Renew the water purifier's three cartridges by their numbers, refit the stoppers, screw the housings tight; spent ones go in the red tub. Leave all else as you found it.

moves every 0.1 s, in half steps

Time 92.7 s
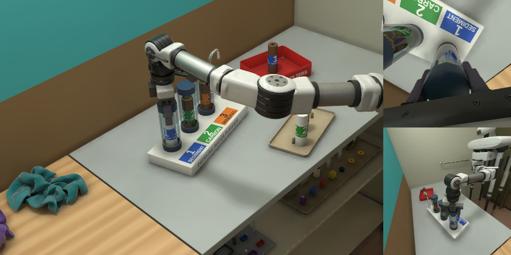C536 R464735594499600500512500401058e535685537

R501500497500516500500
R501500497500516500500
R501500497500516500500
R502500499500516500500
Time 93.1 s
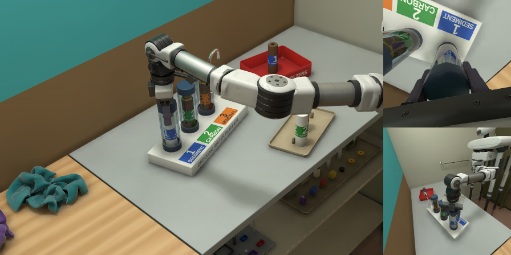C536 R464735594500600500500500400058e535685537

R502500499500516500500
R501500497500516500500
R501500497500516500500
R501500497500516500500
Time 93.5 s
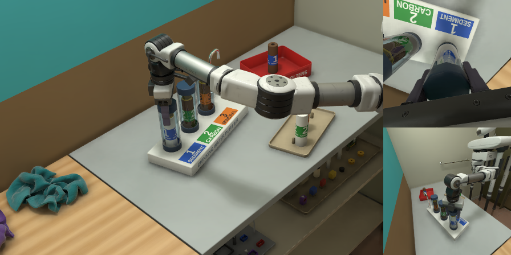C536 R464735594500600500490500400058e535685537

R501500497500514500500
R501500497500510500500
R501500497500508500500
hold
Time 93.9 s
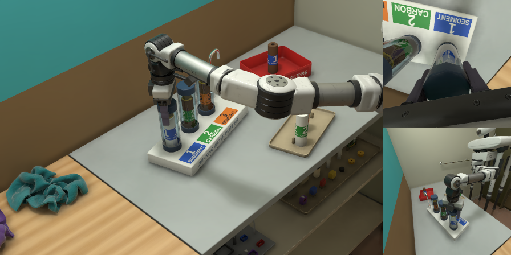C536 R464735594500600500485500401058e535685537

R501500497500506500500
R501500497500508500500
R501500497500512500500
R501500497500514500500
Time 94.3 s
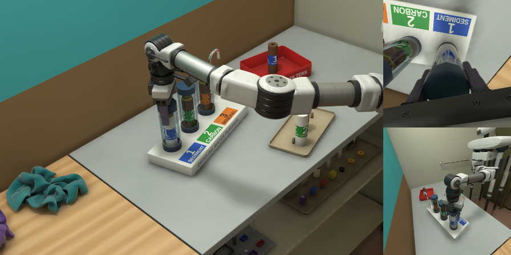C536 R464735594500600500482500402058e535685537

R500500500500500500500
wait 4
R500500500500504500500
R500500500500508500500
hold
R500500500500508500500
hold
hold
R500500500500508500520
hold
hold
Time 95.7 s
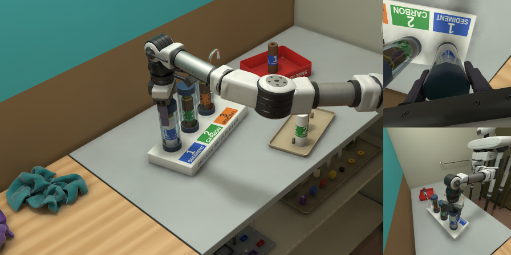C536 R464735594500600500481500402070e535685538

hold
hold
hold
R500500500500502500500
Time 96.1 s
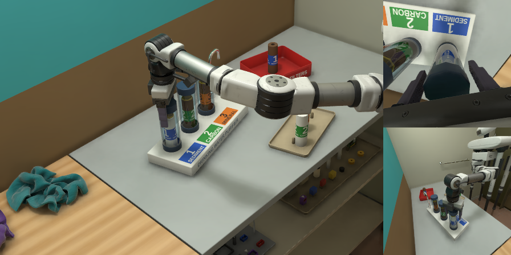C536 R464735594500600500479500402078e535685538

hold
hold
R500486500500504500500
R502466499500510500500
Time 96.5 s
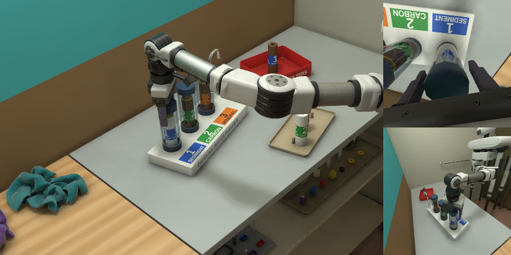C536 R464734594500600500477500403078e535685538

R502436499500518500500
R501416502500524500500
R508412512500530500500
R517420525500534500500
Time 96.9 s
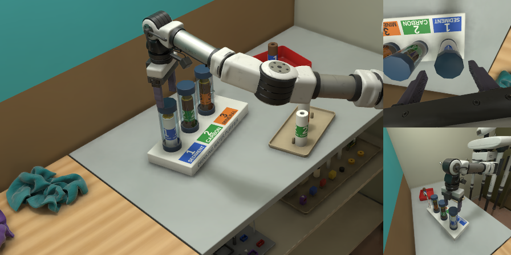C536 R465719595500600500462500408078e536677541

R529448548498534501500
R541478567498534501500
R547504579500532500500
R548516576500528500500
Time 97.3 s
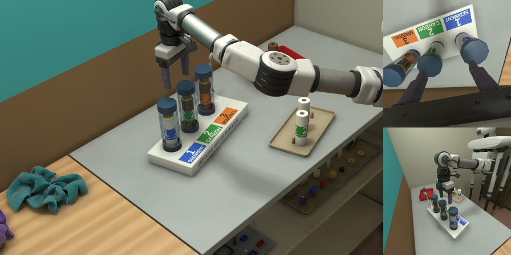C536 R473712608500600500440500420078e536674545

R537516560500520500500
R524512537500512500500
R512506519502506499500
hold
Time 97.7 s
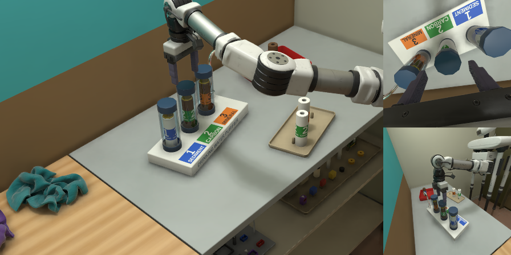C536 R479715617500600500432500427078e535675548

hold
hold
R497510499
R497524499
R499544498
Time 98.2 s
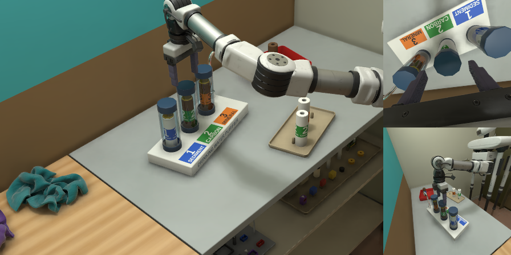C536 R479717617500600501432500427078e535676548

R500560500
R500568500
R499566498
R499552498
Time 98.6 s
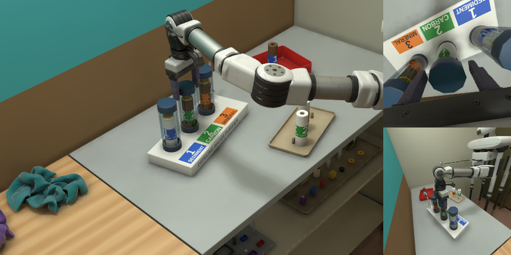C536 R479731616500600500432500427078e534683545

R498534501
R500514500
R500504500
hold
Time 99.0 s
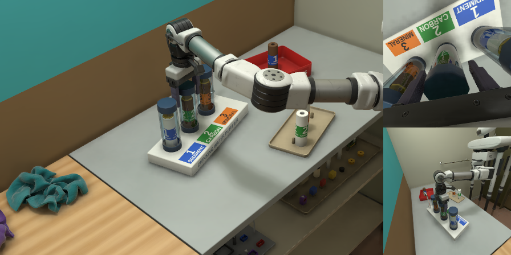C536 R479735616500600501432500427078e534685545

hold
R500500500498500501460
R500500500498500501460
R500500500500500500460
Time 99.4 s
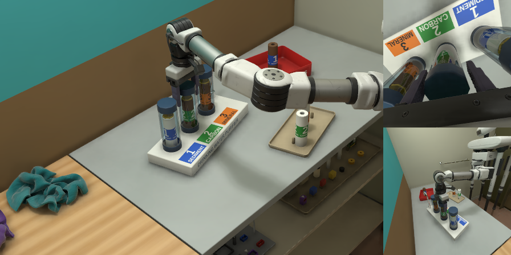C536 R479735616499600500432500427063e534685545

R500500500500500500460
R499500498500500500460
R499500498500500500490
R499500498500496500490
R499500498500478500490
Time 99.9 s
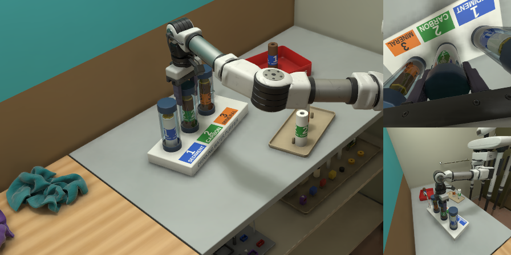C536 R479735617500600500432500427057e534685545

R499500498500454500500
R499500498501422497500
R499500498501400497500
R500500500502390499500
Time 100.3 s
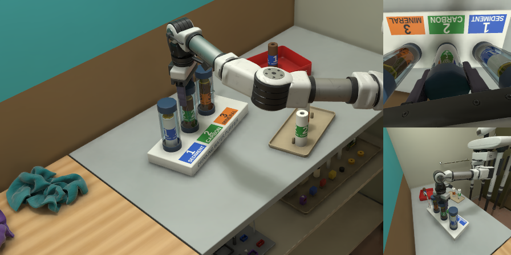C536 R479735617499600500475499403057e534684545

R500500500502388499500
R500500500504388498500
R500500500504390498500
R500500500504390498500
